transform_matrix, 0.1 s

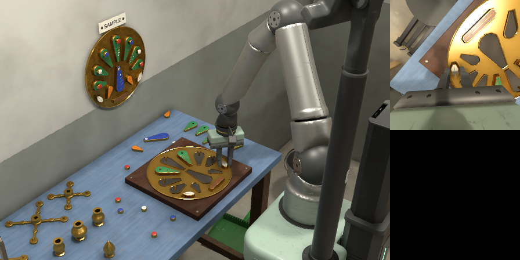R 401 -121 43, 1 1 -100, 62 78 1, 24. Camera -382 1093 1124, 50 -67 -55, -80 -60 0
matrix: -0.781 0.625 0.009 0.401 0.625 0.781 0.006 -0.121 -0.003 0.011 -1.000 0.043; gripper: 0.024

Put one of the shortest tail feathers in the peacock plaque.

matrix: -0.767 0.641 0.007 0.402 0.641 0.767 0.003 -0.125 -0.003 0.007 -1.000 0.058
